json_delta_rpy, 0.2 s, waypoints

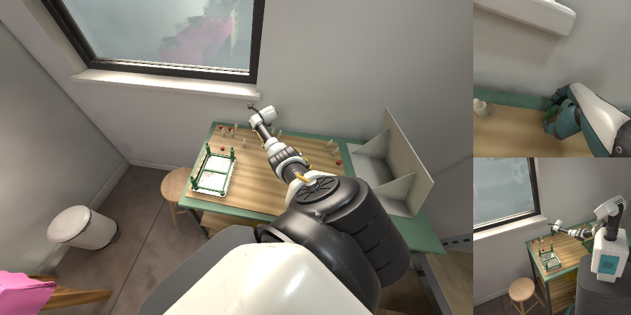R 528 -635 61, 27 11 -96, 36 -93 0, 29, tips 15 25 124, 23 69 125, 6 69 125, -10 40 66, -22 40 59. Base. Head -40 52. Camera 54 -55 705, 47 -40 -79, -64 -77 0

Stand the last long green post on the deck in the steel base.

{"arm": {"position": {"x": 0.1, "y": 0.2, "z": -12.5}, "rotation": {"roll": -0.1, "pitch": -0.1, "yaw": -0.1}, "grip": 0.23, "thumb": {"thumb_x": -0.2, "thumb_y": 2.7, "thumb_z": -0.1}, "index": {"index_x": 0.0, "index_y": -3.3, "index_z": 0.5}, "middle": {"middle_x": 0.0, "middle_y": -5.1, "middle_z": 0.1}, "ring": {"ring_x": 0.0, "ring_y": 0.0, "ring_z": -0.6}, "little": {"little_x": 0.9, "little_y": 0.1, "little_z": -0.3}}, "base": {"forward": 0.1, "left": 0.0, "turn_left": 0.0}}
